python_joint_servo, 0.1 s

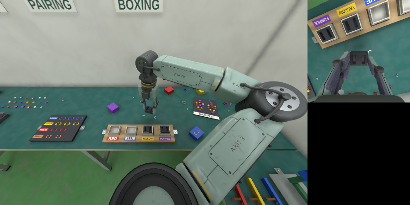R joints 62 109 -75 122 -67 92 82, 611 21 97, 0 -1 -100, 34 94 0, 46. Torso joints 574. Base. Head 0 45. Camera 237 0 506, 71 0 -71, 0 -100 0
arm.servo_j([1.080, 1.899, -1.317, 2.122, -1.165, 1.607, 1.439])
arm.gripper.move(0.046)
torso.move(0.574)
base.move(0.000, 0.000, 0.000)
head.move(-0.002, 0.785)

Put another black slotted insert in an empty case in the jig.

arm.servo_j([1.018, 1.913, -1.275, 2.228, -1.118, 1.587, 1.467])
arm.gripper.move(0.044)
